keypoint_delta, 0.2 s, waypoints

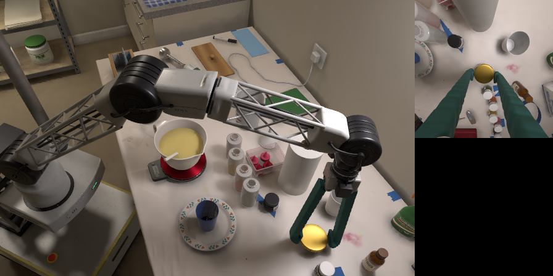R 337 979 410, -1 99 -14, 99 0 -12, 86. Camera 1041, 0 77 64, 100 0 0

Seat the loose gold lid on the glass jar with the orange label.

R500483500508500499492501501
